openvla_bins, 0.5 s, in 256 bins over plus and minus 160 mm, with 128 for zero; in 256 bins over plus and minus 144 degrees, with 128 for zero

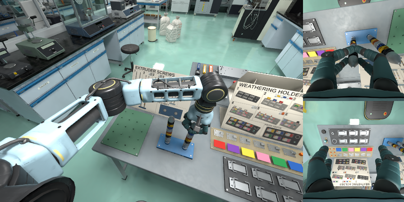R 501 124 232, 0 70 72, -95 -23 22, 112, tips 19 -66 131, 19 66 131, -19 66 131, -19 -66 131. L 175 114 515, 0 70 72, -90 -32 31, 0, tips 19 8 126, 19 -3 124, -19 -18 130, -19 17 130. Base. Head 19 46. Camera 687, 0 -70 -72

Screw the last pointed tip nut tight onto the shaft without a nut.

128 128 128 128 128 128 255 128 128 128 128 128 128 128 128 128 128 128 128 121 124 132 128 148 149 43 128 146 137 128 103 143 128 104 143 128 152 143 128 128 128 128 128
